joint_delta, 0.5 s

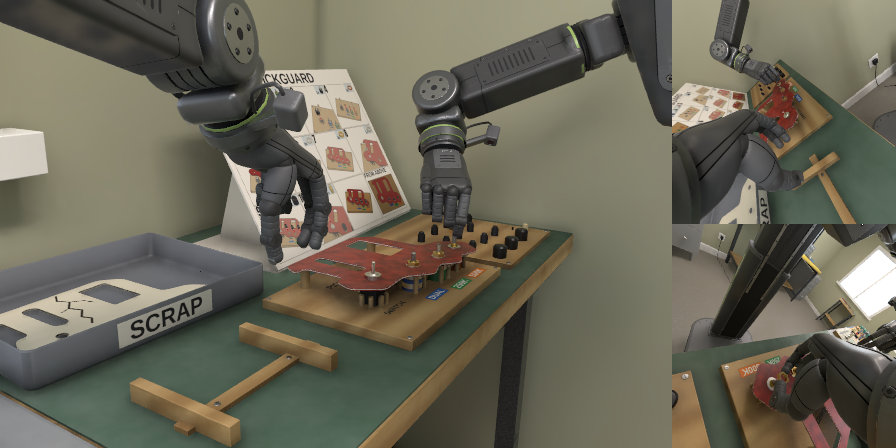R joints 77 31 -103 73 126 -78 -111, 461 -122 45, -5 4 -100, -79 61 7, 4, tips 15 26 90, 15 48 92, 6 38 53, -8 35 47, -18 35 43. L joints 81 73 -104 129 83 -38 -14, 383 178 108, 0 0 -100, -38 92 0, 40, tips 13 -13 104, 20 -66 105, 6 -65 105, -8 -34 56, -18 -33 50. Torso joints 797. Base. Camera -68 461 273, 78 -57 -26, -59 -81 1

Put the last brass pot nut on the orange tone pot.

R518487448484537524472496t500505498i501495498m500500500r500500500l500500500 L501501501501501499500499t500500500i500501500m500499500r499500500l500500500 T499 B500500500
